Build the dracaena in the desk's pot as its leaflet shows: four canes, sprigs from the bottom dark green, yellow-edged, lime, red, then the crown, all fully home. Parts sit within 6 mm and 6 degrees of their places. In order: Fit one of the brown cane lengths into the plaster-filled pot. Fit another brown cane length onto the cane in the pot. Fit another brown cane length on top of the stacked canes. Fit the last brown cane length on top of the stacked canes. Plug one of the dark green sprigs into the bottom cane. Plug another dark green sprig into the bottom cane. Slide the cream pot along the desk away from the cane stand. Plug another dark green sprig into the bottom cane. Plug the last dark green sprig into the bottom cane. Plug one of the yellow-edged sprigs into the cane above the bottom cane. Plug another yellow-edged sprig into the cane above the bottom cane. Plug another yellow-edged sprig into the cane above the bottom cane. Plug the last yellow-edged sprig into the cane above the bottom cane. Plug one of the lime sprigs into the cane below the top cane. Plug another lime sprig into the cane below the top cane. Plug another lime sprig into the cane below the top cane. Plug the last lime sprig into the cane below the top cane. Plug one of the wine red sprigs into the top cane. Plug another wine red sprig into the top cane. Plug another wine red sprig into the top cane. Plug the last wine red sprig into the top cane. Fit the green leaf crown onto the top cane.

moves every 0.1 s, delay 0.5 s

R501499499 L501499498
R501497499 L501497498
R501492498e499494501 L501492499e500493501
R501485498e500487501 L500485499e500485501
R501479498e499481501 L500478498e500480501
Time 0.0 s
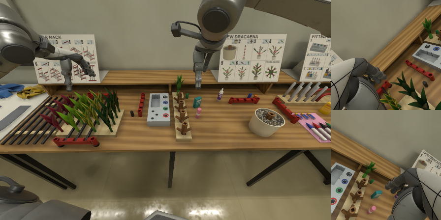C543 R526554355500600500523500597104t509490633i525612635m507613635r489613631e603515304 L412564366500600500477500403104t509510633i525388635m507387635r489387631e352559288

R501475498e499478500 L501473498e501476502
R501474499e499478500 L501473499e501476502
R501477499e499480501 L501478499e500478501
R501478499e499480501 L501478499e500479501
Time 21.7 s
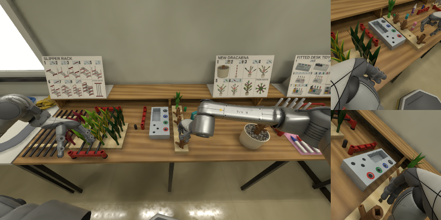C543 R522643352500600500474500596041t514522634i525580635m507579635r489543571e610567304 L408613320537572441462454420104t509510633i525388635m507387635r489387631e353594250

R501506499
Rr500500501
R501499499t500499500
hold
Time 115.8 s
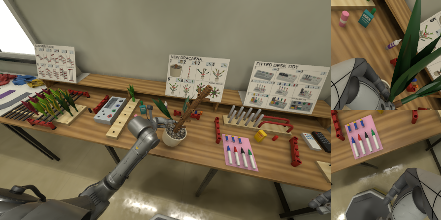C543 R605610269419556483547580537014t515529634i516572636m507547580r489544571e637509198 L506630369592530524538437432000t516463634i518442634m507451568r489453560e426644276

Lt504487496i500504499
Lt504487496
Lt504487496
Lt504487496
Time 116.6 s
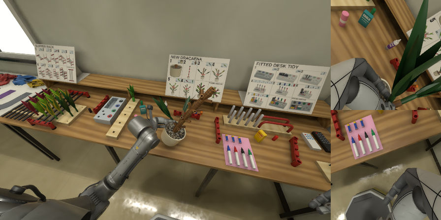C543 R605610269419556483547580537014t515529634i516572636m507547580r489544571e637509198 L506630369592530524538438432000t516463634i518442634m507451568r489453560e426644276

Lt505486496
Lt505486496
Lt505486496
Lt505486496
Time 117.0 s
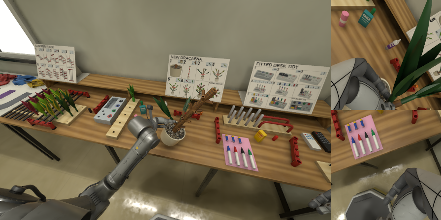C543 R605610269419556483547580537014t515529634i516572636m507547580r489544571e637509198 L506630369592530524538438432000t516463634i518442634m507451568r489453560e426644276

Lt505486496
Lt505486496
Lt505486496
Lt505486496
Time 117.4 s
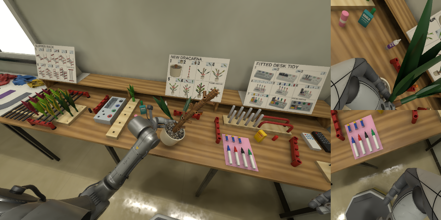C543 R605610269419555483547580537014t515529634i516572636m507547580r489544571e637509198 L507630369592530524538437432000t516463634i518442635m507451568r489453560e426644276

Lt505486496
Lt505486496
Lt505486496
Lt505486496
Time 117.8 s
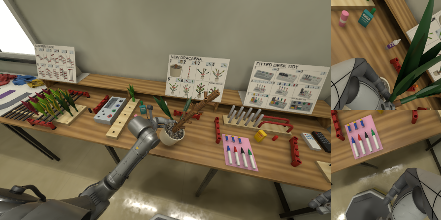C543 R605610269419555483547580537014t515529634i516572636m507547580r489544571e637509198 L507630369592530524538437432000t516463634i518442635m507451568r489453560e426644276

Lt505486496
Lt505486496
Lt505486496
Lt505486496
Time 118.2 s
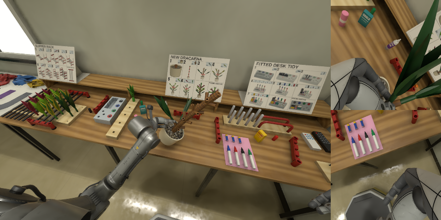C543 R605610269419555483547580537014t515529634i516572636m507547580r489544571e637509198 L507630369592530524538437432000t516463634i518442635m507451568r489453560e426644276

Lt505486496
Lt505486496
Lt505486496
Lt505486496
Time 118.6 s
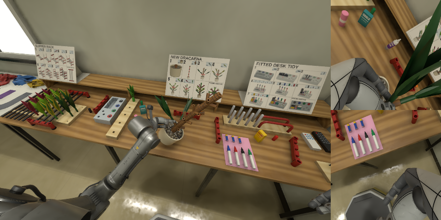C543 R605610269419555483547580537014t515529634i516572636m507547580r489544571e637509198 L507630369592530524538437432000t516463634i518442635m507451568r489453560e426644276

Lt505486496
Lt505486496
Lt505486496
Lt505486496
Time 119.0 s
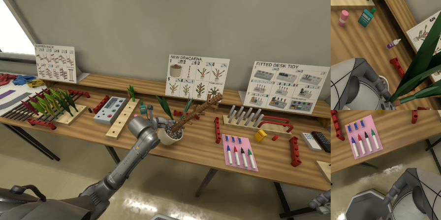C543 R605610269419555483547580537014t515529634i516572636m507547580r489544571e637509198 L507630369592530524538437432000t516463634i518442635m507451568r489453560e426644276

Lt505486496
Lt505486496
Lt505486496
Lt505486496
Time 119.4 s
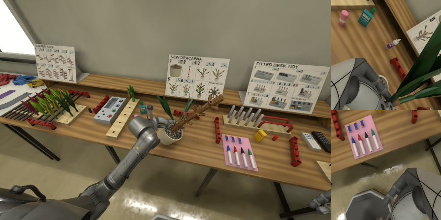C543 R605610269419555483547580537014t515529634i516572636m507547580r489544571e637509198 L507630369592530524538437432001t516464634i518442635m507451568r489453560e426644276

Lt505486496
Lt505485496
Lt505485496
Lt505485496
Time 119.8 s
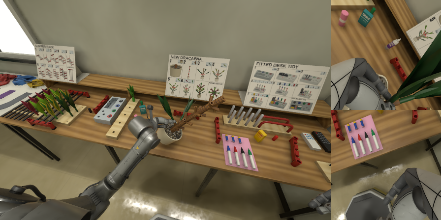C543 R605610269419555483547580537014t515529634i516572636m507547580r489544571e637509198 L507630369592530524538437432001t516464634i518442635m507451568r489453560e426644276

Lt505485495
Lt505485495
Lt505485495
Lt505486495
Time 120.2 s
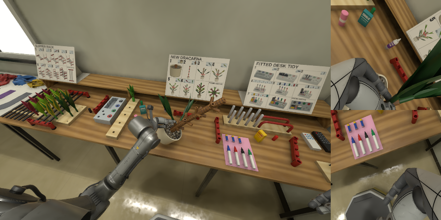C543 R605610269419555483547580537014t515529634i516572636m507547580r489544571e637509198 L507630369592530524538437432001t516464635i518442635m507451568r489453560e426644276

Lt505486496
Lt505485496
Lt505485496
Lt505485496
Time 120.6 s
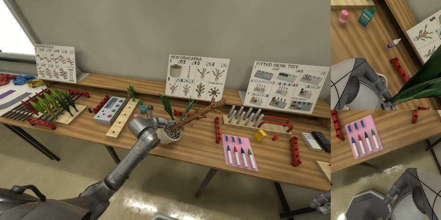C543 R605610269419555483547580537014t515529634i516572636m507547580r489544571e637509198 L507630368592530524538437432001t516464634i518442635m507451568r489453560e426644276

Lt505485495
Lt505485495
Lt505485495
Lt505486495
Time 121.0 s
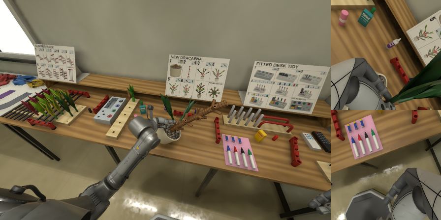C543 R605610269419555483547580537014t515529634i516572636m507547580r489544571e637509198 L507630368592530524538437432001t516464635i518442635m507451568r489453560e426644276

L498502499t505486495
Lt505486495
Lt505486496
Lt505486496
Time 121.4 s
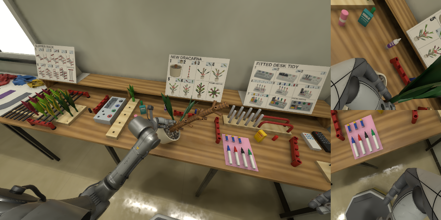C543 R605610269419555483547580537014t515529634i516572636m507547580r489544571e637509198 L507630368592530524538437432001t516464634i518442635m507451568r489453560e426644276

Lt505486496
Lt505486496
Lt505486496
Lt505486496
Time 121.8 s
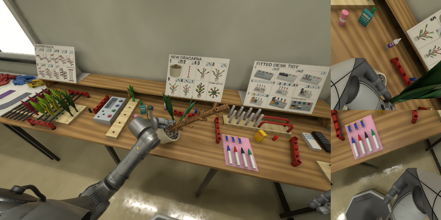C543 R605610269419555483547580537014t515529634i516572636m507547580r489544571e637509198 L507631368592530524538437432001t516464634i518442635m507451568r489453560e426644276

Lt505486496
Lt505486496
Lt505486496
Lt505486496
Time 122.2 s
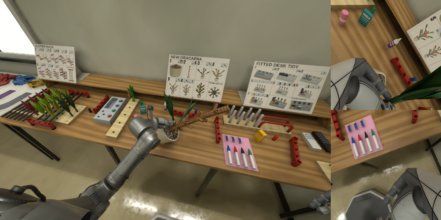C543 R605610269419555483547580537014t515529634i516572636m507547580r489544571e637509198 L507631368592530524538437432001t516464634i518441635m507451568r489453560e426644276

Lt505486496
Lt505486496
Lt505486496
Lt505486496
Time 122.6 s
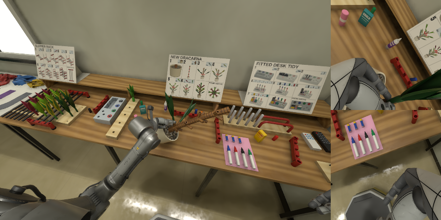C543 R605610269419555483547580537014t515529634i516572636m507547580r489544571e637509198 L507631368592531524538437432001t516463634i518441635m507451568r489453560e426644276

Lt505486496
Lt505486496i501507498
Lt505487496
Lt505487495
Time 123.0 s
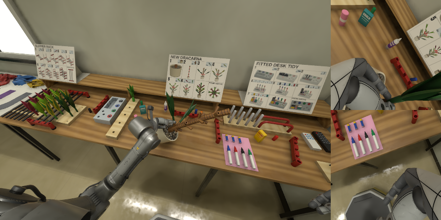C543 R605610269419555483547580537014t515529634i516572636m507547580r489544571e637509198 L507631368592531524538437432001t516463634i518440635m507451568r489453560e426644276

Lt505487495
Lt505487496
Lt505487496
Lt505487496
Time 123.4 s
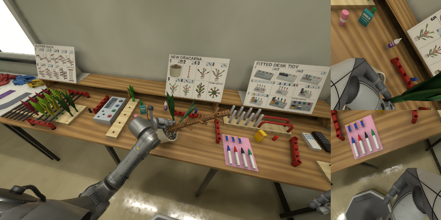C543 R605610269419555483547580537014t515529634i516572636m507547580r489544571e637509198 L507631368592531524539437432001t516462634i518440636m507451568r489453560e426644276

Lt505487496
L496499500500500498500t505487496
L493499501499500497500t505487496
L487499502498500494500t505487496i501508497
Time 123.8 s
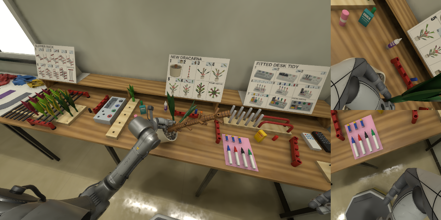C543 R605610269419555483547580537014t515529634i516572636m507547580r489544571e637509198 L507631368592531524539437432001t516462634i518440636m507451568r489453560e426644276

L482499504498500492500t505487496
L478500505497500491500t505487496
L476501506497500490500t505487496
L476502506497500489500t505487496
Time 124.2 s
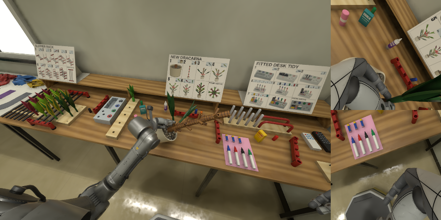C543 R605610269419555483547580537014t515529634i516572636m507547580r489544571e636509198 L506631368592530524538437432001t516462634i518440636m507451568r489453560e426644275

L476504505497500490500t505487496e481497492
L477506505497500490500t505487496e481497493
L477507505497500490500t505486496i500506498e483497493
L478509505496500490500t505486496e485497493
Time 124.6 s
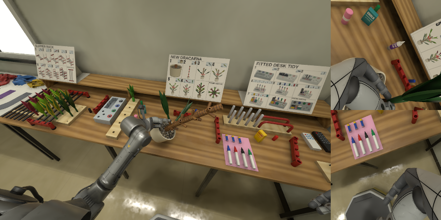C543 R605610269419555483547580537014t515529634i516572636m507547580r489544571e637509198 L499630371595520523531431435001t516463634i518440635m507451568r489453560e421644274

L479510505496500490500t505486496e485496493
L479511505496500490500t505486495
L479513505496500490500t505486495
L480514504497500490500t505485496i500504499
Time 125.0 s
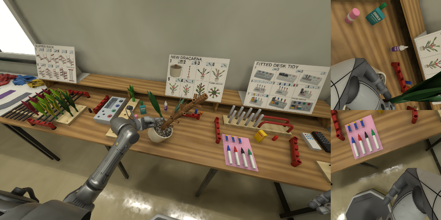C543 R605610269419555483547580537014t515529634i516572636m507547580r489544571e637509198 L490630373597506523519425437001t516463634i518441635m507451568r489453560e414643271

L482515503497500491500t505485496
L484516503496500491500t505485496
L485516503496501491500t501486496i501508497
L489515502497501492500
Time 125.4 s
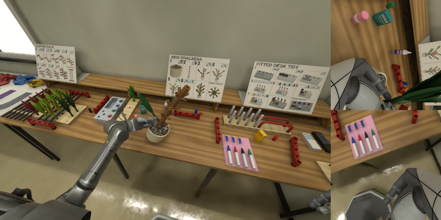C543 R605610269419556483547580537014t515529634i516572636m507547580r489544571e637509198 L481632376597493523508420441001t516464634i518442635m507451568r489453560e407641269

L494513500498500494500
L499509498
hold
hold
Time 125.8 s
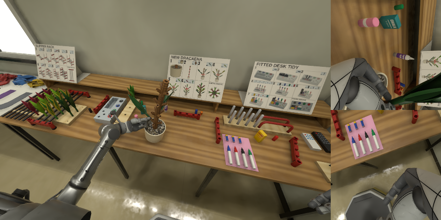C543 R606610269419556483547580537014t515529634i516572636m507547580r489544571e638509198 L472636379595480524497417444002t516465635i518442635m507451568r489453560e402640267

hold
hold
hold
hold
